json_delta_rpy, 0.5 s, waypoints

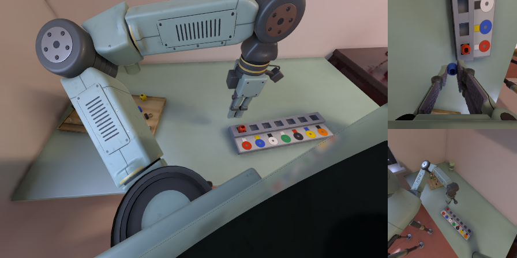R 411 -278 105, 0 0 -100, -92 39 0, 20. Base. Head -27 57. Camera 218 -31 428, 48 -24 -84, -45 -89 0

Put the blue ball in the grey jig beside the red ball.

{"arm": {"position": {"x": -57.8, "y": -64.2, "z": -11.6}, "rotation": {"roll": -0.2, "pitch": 0.3, "yaw": 6.6}, "grip": 0.14}, "base": {"forward": 0.0, "left": 0.2, "turn_left": 0.0}}
